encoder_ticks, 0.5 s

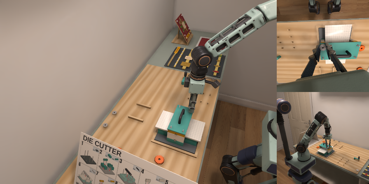R joints 60 33 68 122 -40 52 18, 419 -28 969, 0 0 -100, -24 97 0, 23. Torso joints 376. Base. Camera 338 681 1657, 35 -67 -65, -90 -43 -4
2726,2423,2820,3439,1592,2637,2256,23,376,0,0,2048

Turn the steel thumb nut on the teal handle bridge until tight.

2613,2331,2659,3438,1730,2574,2841,0,376,0,0,2048
